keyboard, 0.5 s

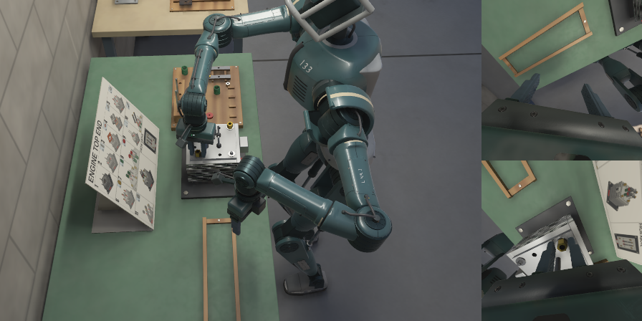R -123 1236 1006, 0 100 0, -98 0 19, 26. L 26 1171 726, 0 100 1, 61 -1 79, 82. Base. Camera 1382, 1 79 62, 100 -1 0

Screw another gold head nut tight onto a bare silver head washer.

R> q60
